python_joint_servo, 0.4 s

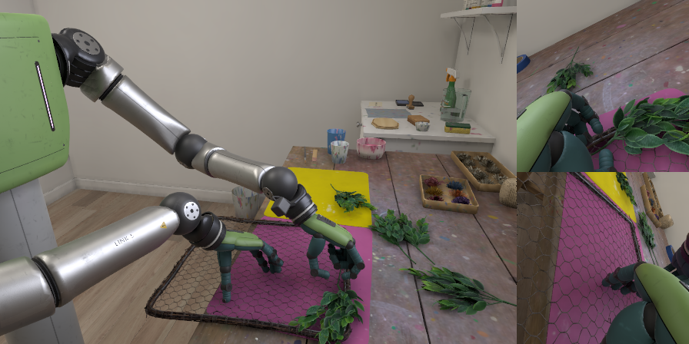R joints 49 16 -79 92 27 -53 12, 513 90 819, 28 -9 -96, 45 89 5, 96, tips 15 -12 123, 21 101 125, 4 106 125, -13 107 122, -28 104 102. L joints 38 22 -43 76 21 -52 48, 682 133 826, 13 -25 -96, -99 -11 -11, 11, tips 17 -29 106, 18 -65 108, 7 -44 74, -10 -40 66, -22 -39 60. Camera 731 -453 1293, -31 87 -37, 95 32 -2
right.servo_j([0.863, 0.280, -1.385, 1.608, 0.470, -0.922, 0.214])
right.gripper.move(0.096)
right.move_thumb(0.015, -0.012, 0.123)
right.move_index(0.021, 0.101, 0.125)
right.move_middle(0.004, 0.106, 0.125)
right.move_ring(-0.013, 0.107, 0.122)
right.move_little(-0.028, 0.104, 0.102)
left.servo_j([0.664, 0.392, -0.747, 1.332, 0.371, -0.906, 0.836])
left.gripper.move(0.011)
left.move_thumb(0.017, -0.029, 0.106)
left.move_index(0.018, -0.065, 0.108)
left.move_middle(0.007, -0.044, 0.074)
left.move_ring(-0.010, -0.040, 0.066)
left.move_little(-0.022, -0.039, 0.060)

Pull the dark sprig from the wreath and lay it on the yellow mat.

right.servo_j([0.860, 0.275, -1.392, 1.590, 0.475, -0.926, 0.211])
right.gripper.move(0.086)
right.move_thumb(0.018, -0.004, 0.125)
right.move_index(0.022, 0.092, 0.127)
left.servo_j([0.659, 0.354, -0.755, 1.257, 0.345, -0.851, 0.834])
left.move_thumb(0.018, -0.028, 0.106)
left.move_middle(0.007, -0.044, 0.075)
left.move_little(-0.021, -0.039, 0.060)
